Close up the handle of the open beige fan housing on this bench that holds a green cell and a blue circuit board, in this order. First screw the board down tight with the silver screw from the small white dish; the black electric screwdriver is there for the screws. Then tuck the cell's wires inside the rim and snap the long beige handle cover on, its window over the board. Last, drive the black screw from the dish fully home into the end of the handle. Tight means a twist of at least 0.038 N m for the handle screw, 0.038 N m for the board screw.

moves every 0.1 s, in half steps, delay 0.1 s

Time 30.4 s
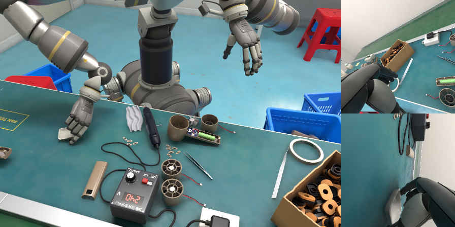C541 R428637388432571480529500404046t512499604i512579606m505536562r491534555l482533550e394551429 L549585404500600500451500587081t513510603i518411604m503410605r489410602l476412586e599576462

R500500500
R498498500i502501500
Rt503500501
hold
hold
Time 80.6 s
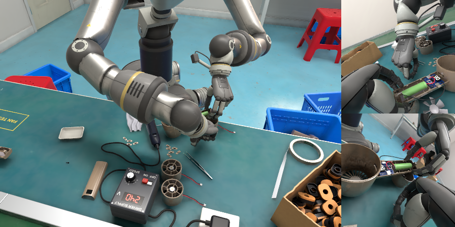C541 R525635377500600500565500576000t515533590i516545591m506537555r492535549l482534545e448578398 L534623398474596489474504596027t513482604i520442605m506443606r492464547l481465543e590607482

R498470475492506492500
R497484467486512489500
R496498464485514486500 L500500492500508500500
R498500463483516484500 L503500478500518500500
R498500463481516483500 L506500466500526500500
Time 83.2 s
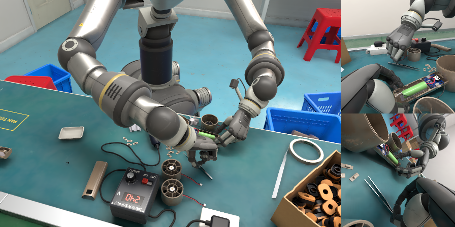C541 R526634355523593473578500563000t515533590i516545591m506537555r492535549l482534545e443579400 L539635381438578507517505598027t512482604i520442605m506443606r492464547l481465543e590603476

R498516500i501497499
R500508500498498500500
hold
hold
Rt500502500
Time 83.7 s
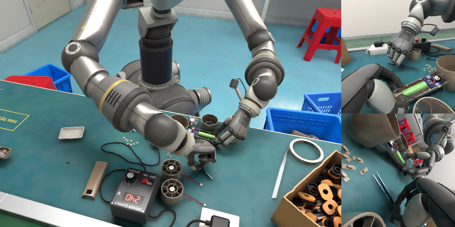C541 R526637354525593472574500567000t515533590i517544591m506537555r492535549l482534545e444580400 L539635381438578507517505598027t512482604i520442605m506443606r492464547l481465543e590603476

Rt500501500i500499500
Rt500499500i500501500
R500502500
Rt500498500i500502500
Ri500502500
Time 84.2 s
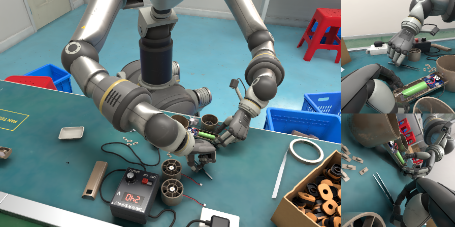C541 R526637354525593472575500567000t515532590i517545591m506537555r492535549l482534545e444580400 L539635381438578507517505598027t512482604i520442605m506443606r492464547l481465543e590603476

Rt500497500i500504501
Ri499505501
hold
Ri499503500
hold
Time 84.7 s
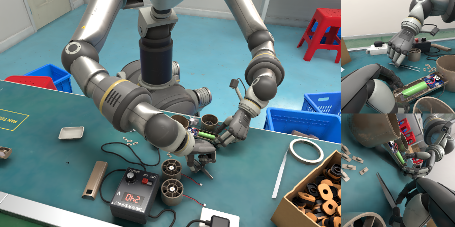C541 R526637355525593472575500567002t515529590i516550592m506537555r492535549l482534545e444580400 L539635381438578507517505598027t512482604i520442605m506443606r492464547l481465543e590603476

hold
Rm500499503r500500502l500500501 L500500500
Rm500500505l500499503
hold
R500496500500502500500m500500504r500500502l501499503
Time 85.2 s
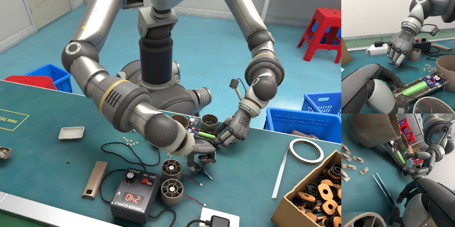C541 R526637354525593472575500567003t515529590i515551591m506537559r492535551l482533547e444580400 L539635381438578507517505598027t512482604i520442605m506443606r492464547l481465543e590603476

R500486500504514499500t500499500
R500474500508528500500r500500502
R500480500511544498500l500500501
R500490500515554499500r500500502e468486505
R498498500517560498500e470486504
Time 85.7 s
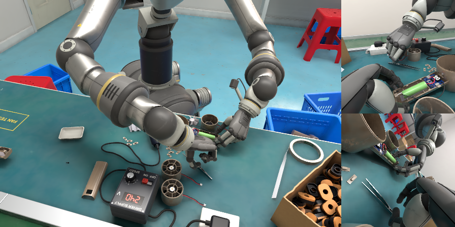C541 R526633355519594473589496546003t515528590i515551591m506537562r492535553l482533549e438578401 L539635381438578507517505598027t512482604i520442605m506443606r492464547l481465543e590603476

R500496498515562497500r500499501
R500498502515562497500
R500498500517560498500r500499501 Lt502483496i500506499m499510496
R500500500517560498500
R498498498517562498500
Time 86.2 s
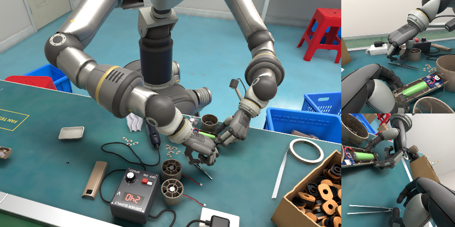C541 R525633355507598480599491491004t515528590i515551591m506537562r492534555l482533550e433576402 L539635381438578507517505598027t513482604i520442605m506443606r492464547l481465543e591603476

R498498500517562498500
R498498498517562498500
R500498498516562500500
R500498498515562499500
R500498500515554499500
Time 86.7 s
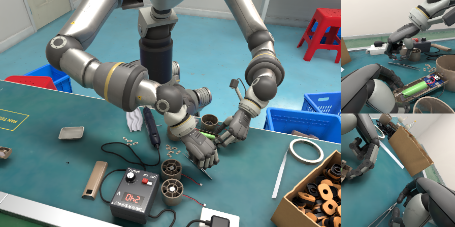C541 R525632355500600493579496439004t515528590i515551591m506537562r492534555l482533550e435579403 L539635381438578507517505598027t513482604i520442605m505443606r492464547l481465543e591603476

R498498500513544499500e513506497
R498498500506526499500
R500500500
R500500500500502500500
hold
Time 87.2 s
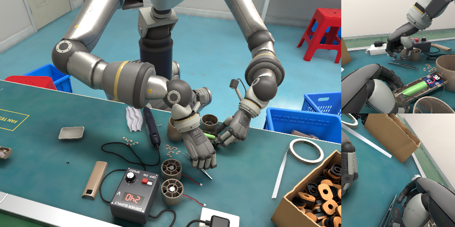C541 R525632355500600500560500420004t515528590i515551591m506537562r492534555l482533550e437580403 L539635381438578507517505598027t513482604i520442605m505443606r492464547l481465543e591603476

hold
R500512498
R500522498
R500528498
R500522498500498500500 Lt500484496
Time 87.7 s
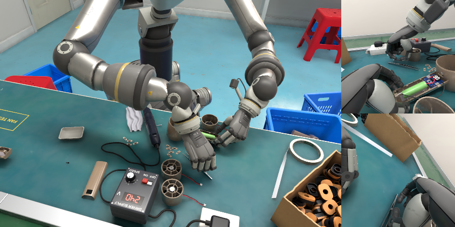C541 R524635354500600500559500420004t515528590i515551591m506537562r492534555l482533550e438582403 L539635381438578507517505598027t513482604i520442605m505443606r492464547l481465543e591603476

R500512500
hold
hold
hold
R500502500
R500504500
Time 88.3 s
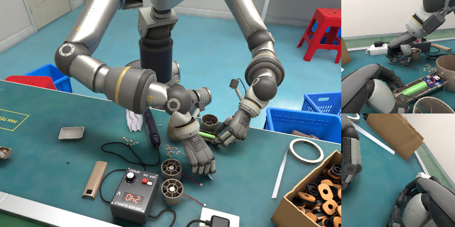C541 R524637354500600500560500420004t515528590i515551591m506537562r492534555l482533550e438583403 L539635381438578507517505598027t513482604i520442605m505443606r492464547l481465543e591603476

R500504500
R500504500
R500506500
Rt500500501i499500501
hold
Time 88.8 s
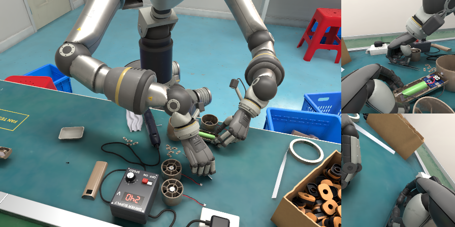C541 R525638354500600500560500420003t515528590i515551591m506537562r492534555l482533550e438583403 L539635381438578507517505598027t513482604i520442605m505443606r492464547l481465543e591603476

Rt500503500i500498500m500500499r500500499l500500499
Rt500503499m500500497r500500497l500500498
Rt500503499i500497499l501500498
Rt500503499m500500497l501500498
R498502502i500498500m500500497r500500498l501501498
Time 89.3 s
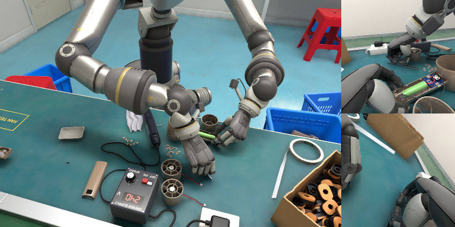C541 R525638354500600500560500420000t515531589i516548590m506537559r492534553l482533548e438583403 L539635381438578507517505598027t513482604i520442605m505443606r492464547l481465543e591603476

Ri500498500r500500498l500500498
Rt500501500m500500497r500500498l500500498
R500502500t500502500i500498500r500500498l500500498
Rt500501500m500501498l500501499
Rr500501499
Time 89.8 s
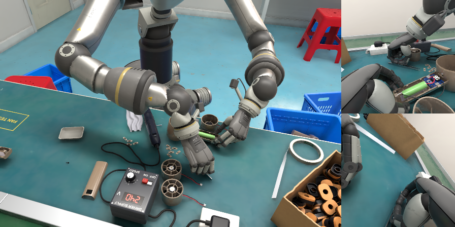C541 R524638354500600500560500420000t515533589i516546590m506537555r492534550l482533545e438583403 L539635381438578507517505598027t513482604i520442605m505443606r492464547l481465543e591603476

R500498500t500502499
R500490500i500498500l500501499
R500484500r499501499 Li499507498
R500480500t501503499
R500484498t500502500
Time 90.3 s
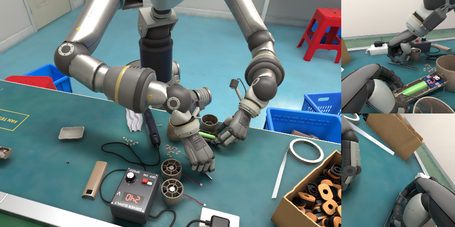C541 R524636355500600500560500420000t514533589i516546591m506538554r492535549l482534544e437582403 L539635381438578507517505598027t513482604i520442605m505443606r492464547l481465543e591603476

R500492498t500501500i500499499m500499501r500500501l500500501
Rm500499502
Rl500499502
R500500500m500500502r500500501
hold
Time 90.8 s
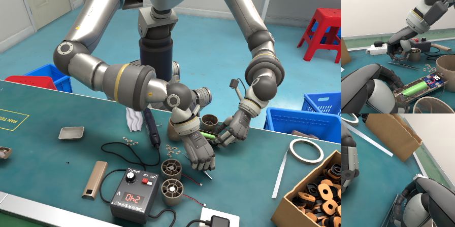C541 R524634354500600500560500420000t514533590i516546590m506537556r491535550l482534546e437581403 L539635381438578507517505598027t513482604i520442605m505443606r492464547l481465543e591603476

hold
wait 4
R502478511500508500500
R503460521502516502500
R504466526501528506500
R504486526500538510500
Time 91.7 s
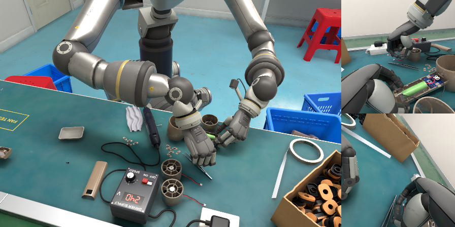C541 R525629357499600500553501416000t514533590i516546590m506537557r491535550l482534546e438581402 L539635381438578507517505598027t513482604i520442605m505443606r492464547l481465543e591603476

R506496526499542512500
R506496526499544512500e543510493
R506496526502544511500e545508492
R507496524502542511500
R505498524499542512500
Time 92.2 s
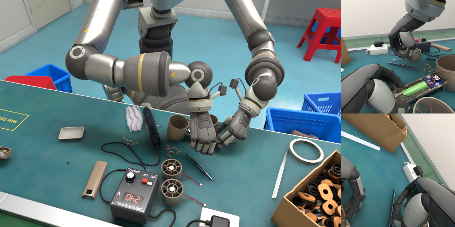C541 R526627364490600502520504402000t514533590i516546590m506537557r491535550l482534546e446583401 L539635381438578507517505598027t513482604i520442605m505443606r492464547l481465543e591603476

R505498524499542512500
R505498522500538510500
R504498517500530508500
R502498511501518504500t501501500
hold
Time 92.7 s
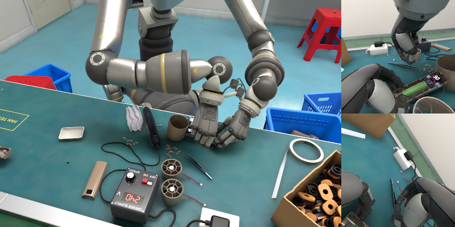C541 R527627370483598507483504402000t514533590i516546590m506537557r491535550l482534546e459587401 L539635381438578507517505598027t513483604i520442605m505443606r492464547l481465543e591603476

hold
hold
R494500519
R487500538
R483502545e480504506
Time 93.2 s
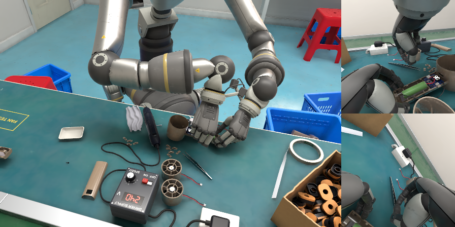C541 R526626373483598508482505402000t515533590i516546590m506537557r491535550l482534546e458589402 L539635381438578507517505598027t513483604i520442605m505443606r492464547l481465543e591603476

R486506542t500501499i500499500
R490516535
R494522525
R499516512
hold
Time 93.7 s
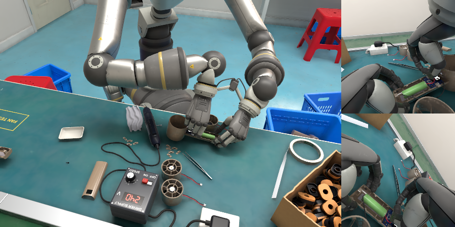C541 R523629381483598508482504402000t515533590i516546591m506537557r491535550l482534546e455590404 L539635381438578507517505598027t513483604i520442605m505443606r492464547l481465543e590603476

R500502502 Lt500481495i498508498m500510496
Lt500483496i499507498m500509496
R500500502498498502500 Lt500480495i499508498m500511496
R499502504i500498499 Lt501478494i499509498m499512495
R497504505t500502499 Lt501477493i499510497
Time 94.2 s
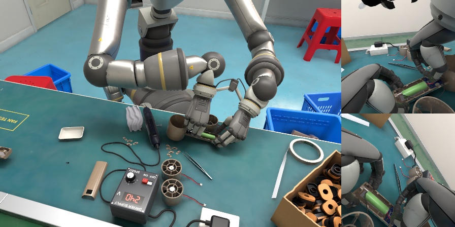C541 R523630382483598508482505402000t515533590i516546591m506537557r491535550l482534546e455591404 L539635381438578506517506598027t512482604i520442605m506443606r492464547l481465543e590603477

R497508505m500500499l501500499
R497508503t500503499i501497499r500500499l501501499
R498508502m500501498r500500498
Rl500501499
Rt500504498i500497498
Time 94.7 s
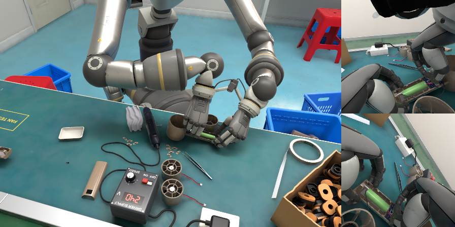C541 R522631382483598509482506402000t515533590i516545591m506537555r492535549l482534545e454591404 L539635381438578505517507598027t512482604i520442605m505443606r492464547l481465543e590603477

R502502502m500500499l500500499
Rr500501499
R500504502
hold
R500506502
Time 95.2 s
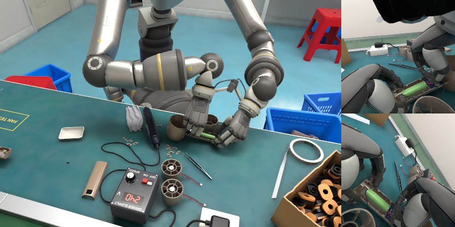C541 R522631382483598509482506402000t514533590i516545591m506538554r492536548l482535544e454591404 L539635381438578505517507598027t512482604i520442605m505443606r492464547l481465543e590603477

R500508502
hold
R500506502
hold
hold
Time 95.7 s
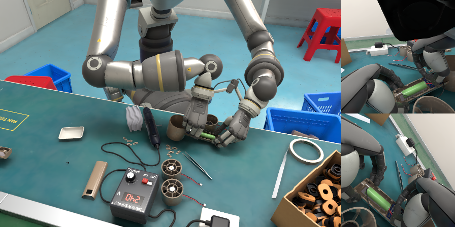C541 R522632383484598509482506402000t514534590i516545591m506538554r492536548l482535544e453592405 L539635381438578505517507598027t512482604i520442605m505443606r492464547l481465543e590603477

hold
Rt501503499i501498499r500500501
Rt501500500i500501500m500499503l500500502
Rt500496500i499504500m499500505r500498505l500499503
Rt500495501i499505501m499500505r500498506l501498505
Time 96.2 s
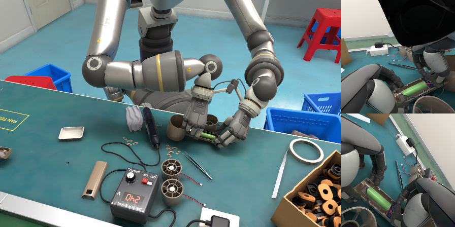C541 R522632383484598509482506402000t515533590i516545591m506537555r492536549l482535544e453592405 L539635381438578505517507598027t512482604i520442605m505443606r492464547l481465543e590603477

hold
Rm500500502l500499503
Rt500499500m500500502r500500502
Rr500500502
Rr500500502 Lt502477494i498510498m500513495
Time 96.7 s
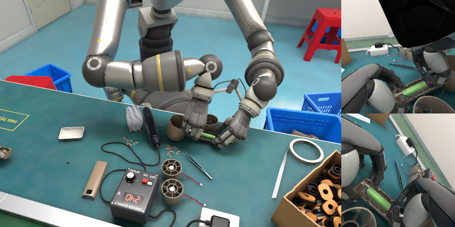C541 R522632382484598509482506402002t515529591i515550592m505537561r492534555l482532550e453592405 L539635381438578505517507598027t512482604i520442605m505443606r492464547l481465543e590603477

Rm500500501
Rr500500502
R502496502
R504484501
R506474499
R509468498r500500499 Lt502480495i500509498m499511496
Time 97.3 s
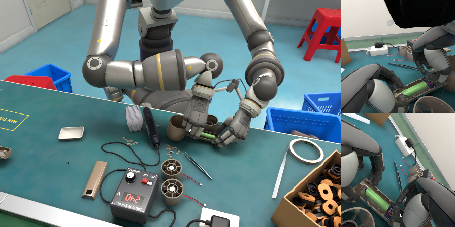C541 R523629383483598508482505402002t515529591i515550592m505537562r492534557l482532550e454591404 L539635381438578506517506598027t513482605i519442605m506443606r492464547l481465543e590603477

R505476497 Lt501484496i500507499m499509497
R502488498
Li499507498
Lm499510496
hold
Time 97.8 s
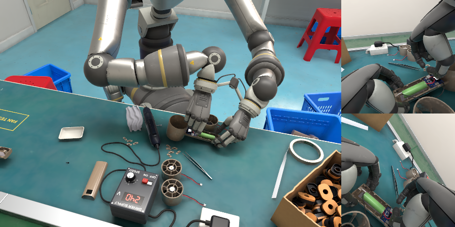C541 R523626382482598507483504402003t515529591i515550592m505537562r492534556l482532550e455590403 L539635381438578507517505598027t513482604i520442605m506442606r492464547l481465543e590603476

R496482499500498500500e496484491
R492450498500494500500e489454475
R483438502500478498500e465440474
R471454510503456495500e433448489
R462476514505440495500
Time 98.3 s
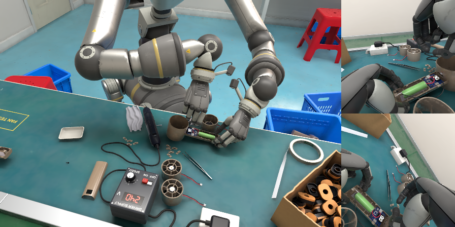C541 R520616383483598505500505400003t515529591i515550592m505537562r492534556l482532550e447580399 L539635381438578507517505598027t513482604i520442605m505443606r492464547l481465543e590603476

R462488514505436495500
R462494514506436493500
R462494514506434493500
R462494516504434493500
R462494516504436493500
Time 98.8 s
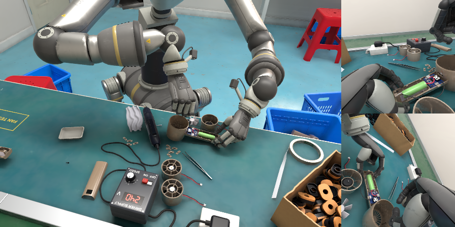C541 R511614386486599500552507415003t515529591i515550592m505537562r492534556l482532550e427573404 L539635381438578507517505598027t513482604i520442605m505443606r492464547l481465543e590603476

R462496514506436493500
R462494514506434493500
R460494513505434495500
R460496513503434495500
R462496514504434493500
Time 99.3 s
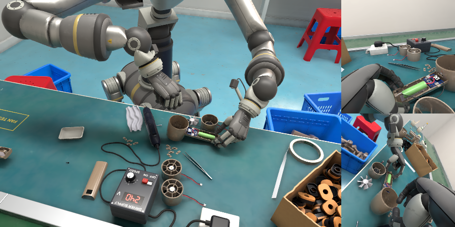C541 R499612391493600498594506465003t515529591i515550592m505537562r492534556l482532550e405558417 L539635381438578507517505598027t513482604i520442605m505443606r492464547l481465543e590603476

R462494512506436493500
R462500512506436493500
R462514514504434493500
R471534512503448495500
R484556507502472498500
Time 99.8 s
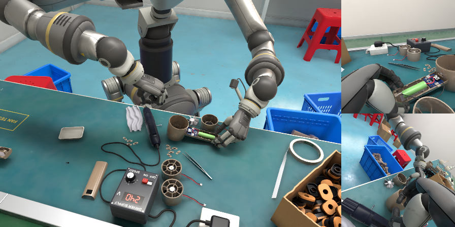C541 R490615394500600499598500520003t515529591i515550592m505537562r492534556l482532550e400554421 L539635381438578507517505598027t513482604i520442605m505443606r492464547l481465543e590603476

R495556503502488500500
R500530500500496500500
R500506500
hold
hold
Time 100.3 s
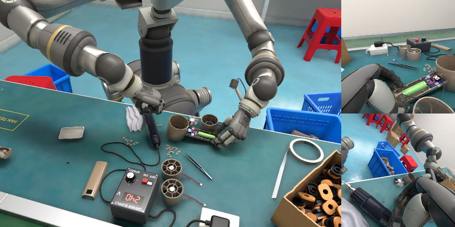C541 R489622394500600500597500525003t515529591i515550592m505537562r492534556l482532550e401557420 L539635381438578507517505598027t513482604i520442605m505443606r492464547l481465543e591603476

Rt500490509i502494501m499498494r500499504l501500504
Ri502502503r499501507l501501506
Rt499491508i502505504m500498494r499502507l499501506
Rt499494504i501508504m500498496r499502508l498501507
Rt499496503i500505503r499503508l499502507
Rt499497503i500503503r499504508l499503507
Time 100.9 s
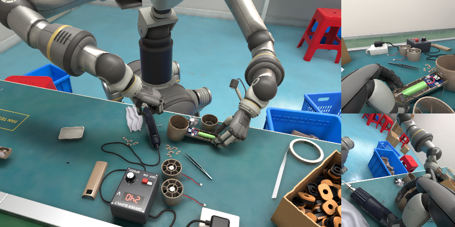C541 R489622394500600500597500525015t514517601i518555597m505534554r491535565l481533558e401557420 L539635381438578507517505598027t513482604i520442605m505443606r492464547l481465543e590603476

Rt499497502i500503503r500505508l500504506
Ri500503503r500505507l500504506
Rt500497501i500504502r500506507l500505506
Rt500497501i500504502r500507507l499505506
Ri500504502r500507507l499505505
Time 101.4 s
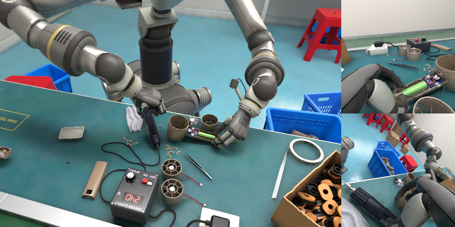C541 R489622394500600500597500525022t513513604i517560601m504534553r490542577l480539568e401557420 L539635381438578507517505598027t513482604i520442605m505443606r492464547l481465543e590603476

Ri500503502r500508506l500504504
Ri500500502r500497502l501497502 Lt500484496i498508498m500510496
Ri500503501r500497502l501497502
Ri500504501r500506505l500503504
Ri500506501l499506505
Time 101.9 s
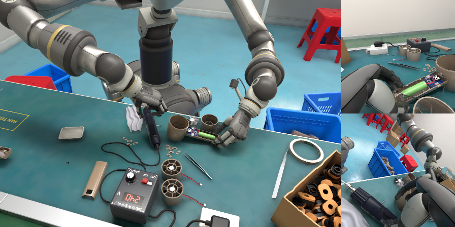C541 R489622394500600500597500525025t513511604i517563604m504534553r490546584l481540574e401557420 L539635381438578507517505598027t512482604i519442605m505443606r492464547l481465543e590603476

Rr500509505
Ri500503501r500505504l500504503
Rl500503503
Rr500503503l500502503
Rr500503503l500502503
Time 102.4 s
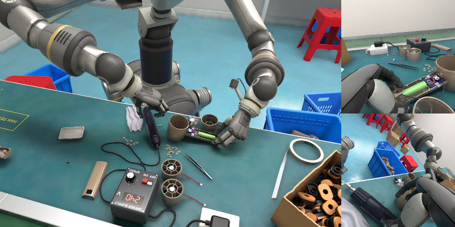C541 R489622394500600500597500525029t513511604i518570605m504534553r490558593l480549581e401557420 L539635381438578507517505598027t512482604i519442605m506443606r492464547l481465543e590603476

Rr500503503l500502503
Rr500503503l500502503
Rr500503503l500503502
Rr500503503l500503502
R500502500r500503503l500503502
R500508500r499503502l500503502
R500516500r499504502l500503502
R500520502r500504502l499503502
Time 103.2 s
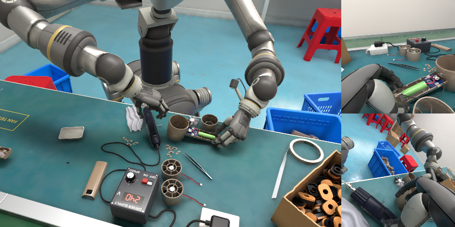C541 R489623394500600500597500525028t513511604i518570605m504534553r490565599l479555587e401558420 L539635381438578507517505598027t512482604i519442605m506443606r492464547l481465543e590603476

R500520502500498500500r500504502l499503502
R500520502r500503502l499503502e505500495
R500520500r500502501l500503501
Rl500503501
Rl500503501
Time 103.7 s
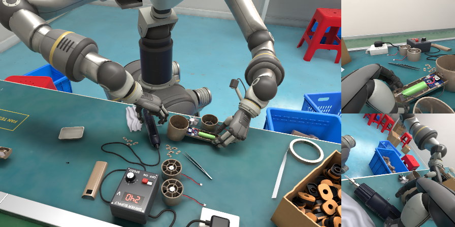C541 R489628394500600500597500526028t513511604i518570605m504534553r490570602l478559590e402559419 L539635381438578507517505598027t512482604i519442605m506443606r492464547l481465543e590602477

R500500500l499503501
Rl499503501
R500502500l499503501
R500514500l500503501
R500526500l500503501
R498528500
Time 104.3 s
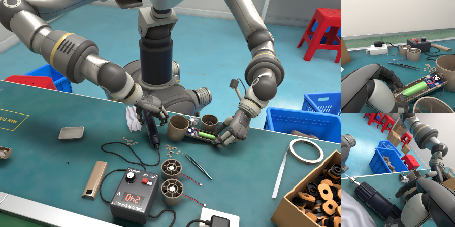C541 R489631395500600500597500526028t513511604i518570605m504534553r490570602l477565592e403560419 L539635381438578507517505598027t512482604i519442605m506443606r492464547l481465543e590602477

R500524500
R500514502l500501500
hold
hold
R500500500
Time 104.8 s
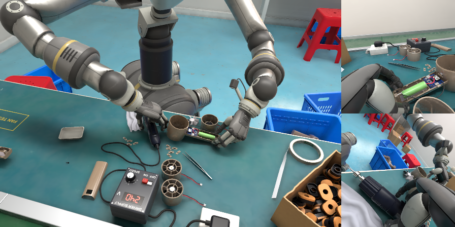C541 R489635395500600500597500526029t513511604i518570605m504534553r490570602l477568592e403561419 L539635381438578507517505598027t512482604i519442605m506443606r492464547l481465543e590602477

Rt500512500i500494500r500494500l500495500
Rt499518500i501493501r499492501l499489500
Rt501523497i502488499r499487498
Rt502525494i501488498r499487497l500493500
Rt502529490i500487498m500501501r500487496l501495499
Rt501529489i499487497r500487496l502492499
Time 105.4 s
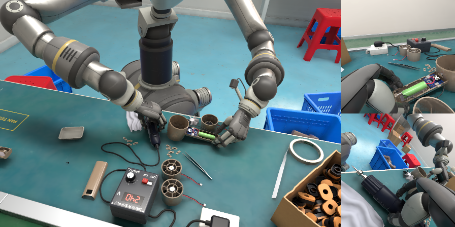C541 R489635395500600500597500526013t513523605i519562605m504534553r488560601l476559592e403561419 L539635381438578507517505598027t512482604i519442605m506443606r492464547l481465543e590602477

Rt500529489l503491498
Rm501500501r501487496l503490498
Rt499530488l504491498
Rm501499500r502489496
hold
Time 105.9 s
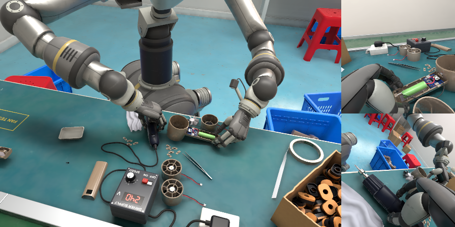C541 R489635395500600500597500526013t513522606i519561605m505534554r487557601l477554591e403561419 L539635381438578507517505598027t512482604i519442605m506443606r492464547l481465543e590602477

hold
R503466495t502530488m499500499l500503500
R507432487496502501500l499504501
R518412475483504502500t499530488l497507501
R524416468470506505500t497529489i500486497l497505501
